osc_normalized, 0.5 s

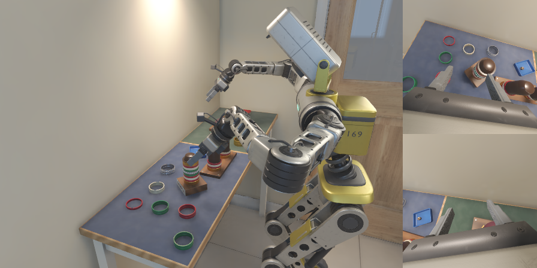R 540 -379 195, 66 13 -74, 21 -98 1, 76. L 437 225 173, 66 -10 -74, -14 -99 0, 76. Base. Camera 190 1043 640, 24 -88 -41, -97 -25 -3

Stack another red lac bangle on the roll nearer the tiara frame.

[0.000, 0.000, 0.000, 0.000, 0.000, 0.000, -0.38, 0.056, 0.419, -0.508, 0.000, 0.002, -0.053, -0.38, 0.000, 0.000, 0.000]
